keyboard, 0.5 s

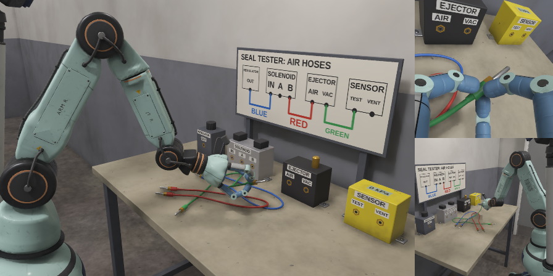R 128 431 878, 93 37 4, 1 8 -100, 10, tips 0 -14 133, 8 4 128, -14 7 132. Base. Camera 1388, 0 32 95, 100 0 0

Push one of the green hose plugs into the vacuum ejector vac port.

> d55 f8 w2 k4 q19 j4 x10 index 1 1 1
